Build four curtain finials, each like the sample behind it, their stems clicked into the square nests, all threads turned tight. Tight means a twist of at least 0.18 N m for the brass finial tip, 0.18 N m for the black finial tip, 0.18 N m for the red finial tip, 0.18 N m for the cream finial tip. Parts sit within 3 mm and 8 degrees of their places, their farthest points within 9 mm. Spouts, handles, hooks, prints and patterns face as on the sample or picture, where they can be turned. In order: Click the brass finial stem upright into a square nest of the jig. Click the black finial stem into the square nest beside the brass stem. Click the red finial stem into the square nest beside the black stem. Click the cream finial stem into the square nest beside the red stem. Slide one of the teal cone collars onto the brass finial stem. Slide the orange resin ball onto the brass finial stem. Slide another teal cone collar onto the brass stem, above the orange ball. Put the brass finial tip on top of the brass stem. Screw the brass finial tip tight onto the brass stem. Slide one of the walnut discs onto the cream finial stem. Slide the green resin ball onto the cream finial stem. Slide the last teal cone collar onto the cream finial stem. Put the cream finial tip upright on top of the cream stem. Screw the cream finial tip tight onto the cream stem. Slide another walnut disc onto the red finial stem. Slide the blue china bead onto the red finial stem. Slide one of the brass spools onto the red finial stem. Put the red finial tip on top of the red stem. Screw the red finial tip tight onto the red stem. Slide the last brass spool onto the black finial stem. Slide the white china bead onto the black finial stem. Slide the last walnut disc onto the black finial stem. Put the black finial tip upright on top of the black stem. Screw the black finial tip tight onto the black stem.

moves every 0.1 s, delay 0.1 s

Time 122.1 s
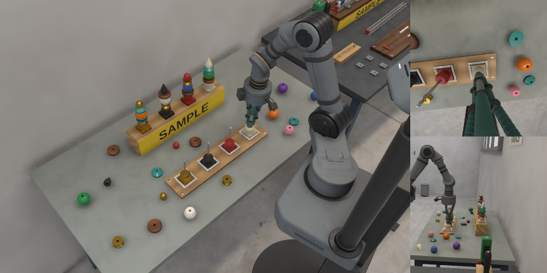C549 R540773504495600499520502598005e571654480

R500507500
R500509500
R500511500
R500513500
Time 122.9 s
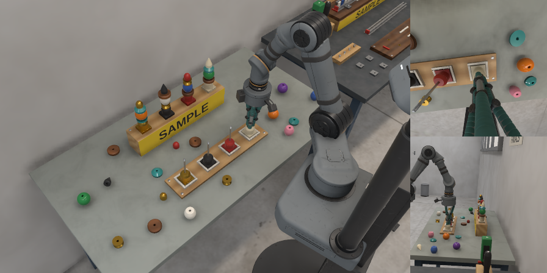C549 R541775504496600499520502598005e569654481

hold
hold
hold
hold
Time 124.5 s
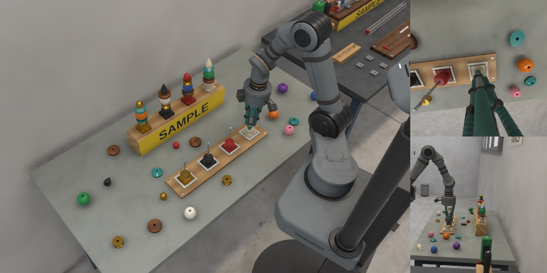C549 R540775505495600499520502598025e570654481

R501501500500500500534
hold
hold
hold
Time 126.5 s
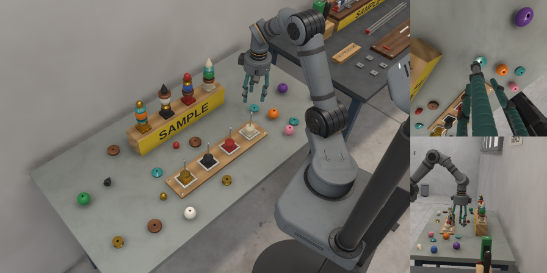C549 R545772537500600498585501553064e567663499

R500514501
R500503500501501500500
hold
hold
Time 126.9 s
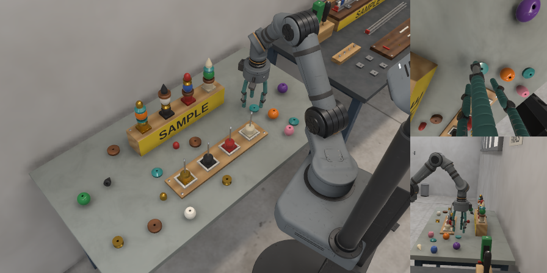C549 R545777538500600500588500547064e567664500

hold
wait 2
R499510500
R499520499
R499524499
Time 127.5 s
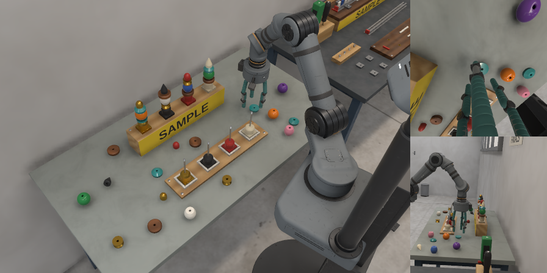C549 R545780538500600500588500548064e565666502

R499521499
R500513499
hold
hold
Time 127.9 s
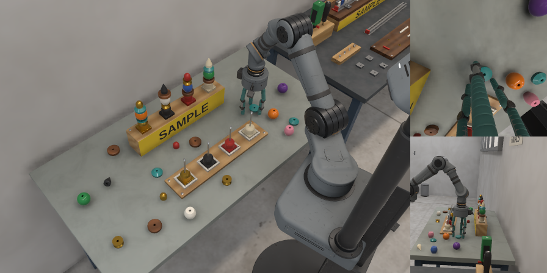C549 R545787538500600500588500548064e564669504

hold
R500501500500500500481
hold
hold
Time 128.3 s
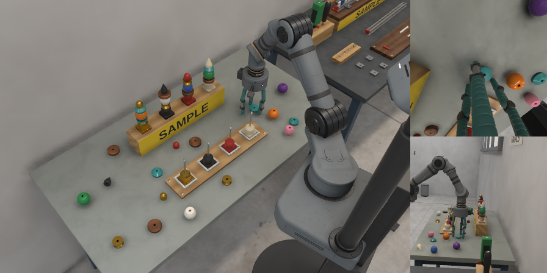C549 R545787538500600500588500548060e564669504

hold
hold
hold
hold
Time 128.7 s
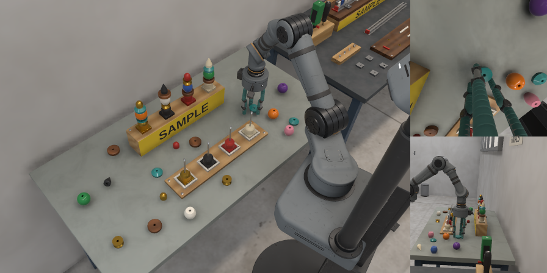C549 R545787538500600500588500548048e564669504

R500496500500499500506
R499484499500497500500
R496471495500495500500
R490464486500493500500
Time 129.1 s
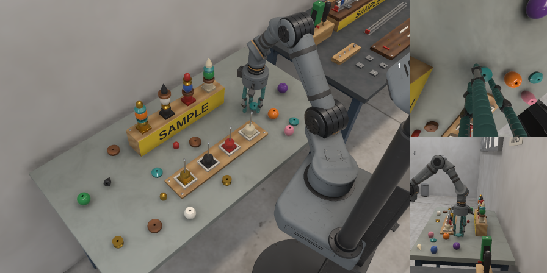C549 R544781537500600500586500551048e565665500

R483464477500491500500
R477468469499491499500
R474472464499491499500
R474475464499491500500e497487473
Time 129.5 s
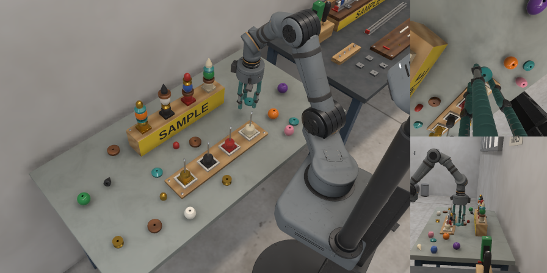C549 R535766524500600500578500562048e564657487

R474475464499491500500e498489474
R474475463499491500500e496490475
R472477462499491500500
R471480461499491500500
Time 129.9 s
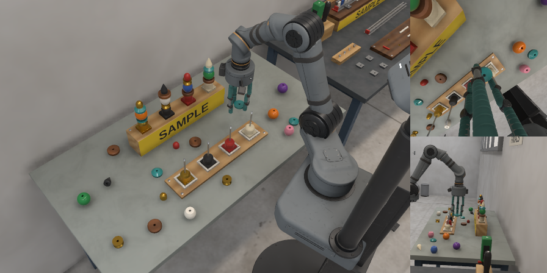C549 R525757510500600500570500571048e563653478

R471482461499491500500
R471485461500491500500
R470487460500491500500
R470491458499491500500
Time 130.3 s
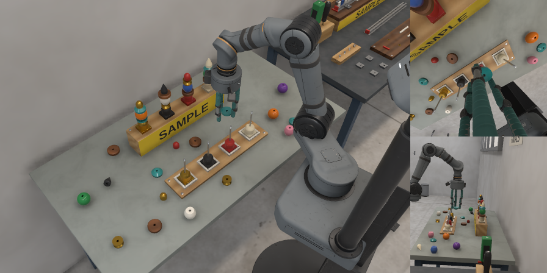C549 R511748491500600501558499581048e558650467

R470494458499491500500
R469497459500491500500
R469499458500491500500
R470502459499491500500
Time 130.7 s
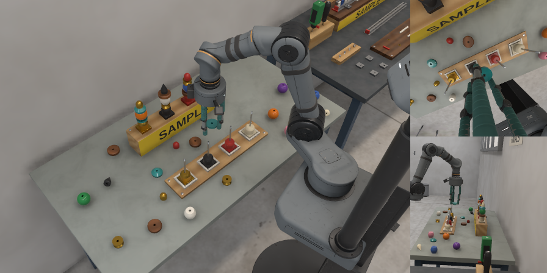C549 R497747472501600501546499589048e550650459

R470505459499491500500
R470506459500492501500
R470506459500492501500
R473506462500492501500
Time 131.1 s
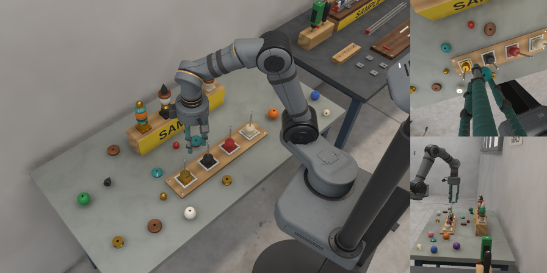C549 R486749456501600500536499593048e541652453

R477505469499493501500
R487503482499496501500
hold
hold
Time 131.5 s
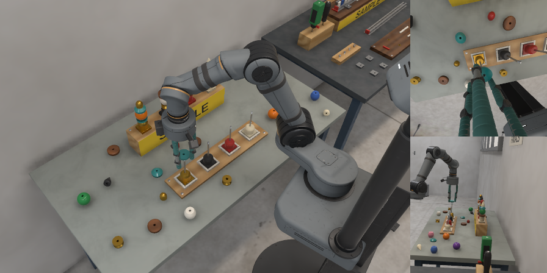C549 R478751445500600500528500596048e532654447

R500499501
hold
hold
hold
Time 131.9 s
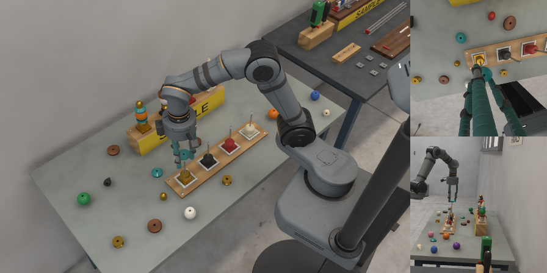C549 R478751445500600500528500596048e532654447

hold
R501501500
R501503500
R500505500
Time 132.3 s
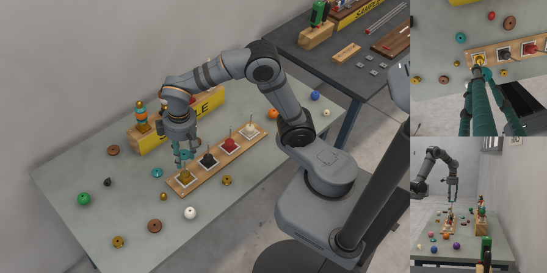C549 R478751445500600500528500596048e532654447

R500506500
R500506500
R500505500
R500505500
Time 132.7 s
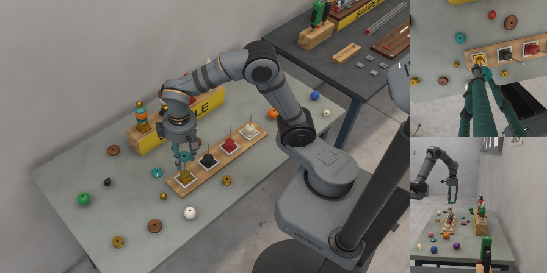C549 R478754445500600500528500596048e531655447

R500505500
R500503500
hold
hold
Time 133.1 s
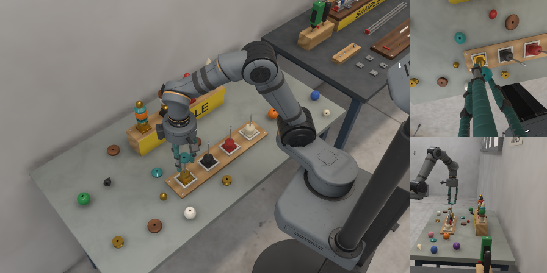C549 R478755445500600500528500596048e531655447

R500508500
R500516500
R500518500
R500517500
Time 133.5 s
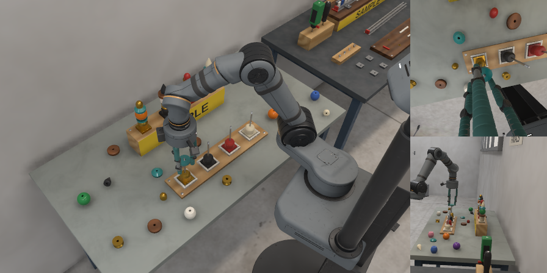C549 R478761445500600500528500596048e528657447

R500517500
R500518500
R500518500e494509502
R500517500
